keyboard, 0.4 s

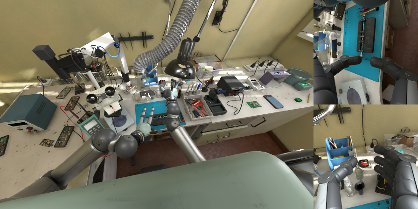R 81 489 547, -2 8 100, 100 -1 2, 32, tips 0 -26 145, 23 24 146, 0 24 146, -23 24 146. L -23 539 252, 36 68 64, 15 64 -76, 14, tips 0 17 129, 23 -100 131, 0 -15 131, -23 -102 129. Camera 1417, 0 80 60, 100 0 0

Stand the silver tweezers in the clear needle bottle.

esc
